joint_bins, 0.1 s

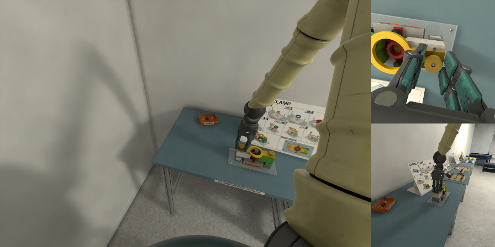R joints 152 25 -26 125 -24 -20 -143, 508 -522 110, 0 -1 -100, 76 65 0, 32. Torso joints 687. Base. Camera 129 -35 697, 72 -30 -63, -39 -92 0

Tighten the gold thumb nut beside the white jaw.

130 131 129 128 119 126 115 48 128 128 128 128
